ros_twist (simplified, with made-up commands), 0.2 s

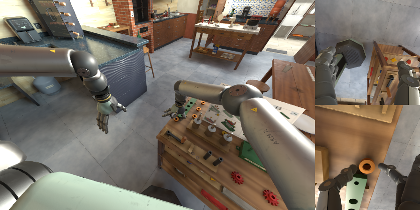R 635 -15 34, 0 1 -100, 15 99 1, 45, tips 0 -32 145, 23 100 132, 0 31 147, -23 100 132. L 414 316 222, 0 -1 -100, 94 -35 1, 126, tips 0 76 145, 23 -74 147, 0 -74 147, -23 -74 147. Base. Camera 135 20 677, 68 15 -72, 22 -98 0

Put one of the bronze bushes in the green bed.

right_twist: {linear: {x: -0.003, y: -0.002, z: -0.005}, angular: {x: 0.00, y: 0.00, z: 0.00}}
right_gripper: {position: 0.046}
right_thumb: {thumb_x: 0.000, thumb_y: 0.000, thumb_z: 0.000}
right_index: {index_x: 0.000, index_y: 0.000, index_z: 0.000}
right_middle: {middle_x: 0.000, middle_y: 0.000, middle_z: 0.000}
right_ring: {ring_x: 0.000, ring_y: 0.000, ring_z: 0.000}
left_twist: {linear: {x: 0.000, y: 0.000, z: 0.000}, angular: {x: 0.00, y: 0.00, z: 0.00}}
left_gripper: {position: 0.126}
left_thumb: {thumb_x: 0.000, thumb_y: 0.000, thumb_z: 0.000}
left_index: {index_x: 0.000, index_y: 0.000, index_z: 0.000}
left_middle: {middle_x: 0.000, middle_y: 0.000, middle_z: 0.000}
left_ring: {ring_x: 0.000, ring_y: 0.000, ring_z: 0.000}
cmd_vel: {linear: {x: 0.000, y: 0.000}, angular: {z: 0.00}}
